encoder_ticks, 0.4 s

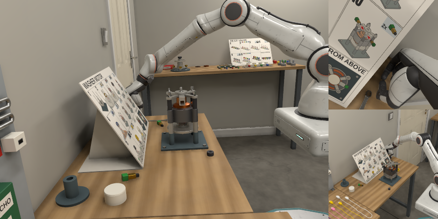R joints 27 52 70 28 34 -65, 790 -283 800, 0 0 -100, 100 3 0, 0, tips 25 51 154, 27 77 157, 9 62 93, -14 58 83, -30 58 75. Torso joints 470. Base. Camera 599 871 1165, 2 -96 -27, -100 0 -6
2357,2638,2850,2361,2432,1307,0,25,51,154,27,77,157,9,62,93,-14,58,83,-30,58,75,470,0,0,2048

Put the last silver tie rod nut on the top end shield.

2374,2566,2904,2376,2474,1248,0,25,57,152,27,72,155,9,64,90,-15,60,80,-30,59,72,470,0,0,2048
